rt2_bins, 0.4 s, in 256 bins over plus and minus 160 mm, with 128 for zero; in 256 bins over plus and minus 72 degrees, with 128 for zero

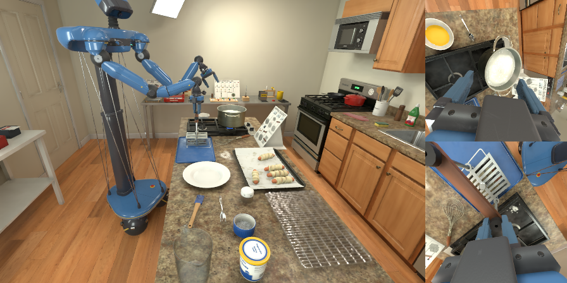R 603 96 1134, 0 0 -100, -99 12 0, 25. L 607 439 1292, 49 21 -85, 87 -3 50, 94. Base. Camera 1213 -1338 1601, -29 86 -42, 94 33 2

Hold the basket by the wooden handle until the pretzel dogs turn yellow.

0 128 128 128 128 128 128 146 128 128 128 128 128 128 0 128 128 128
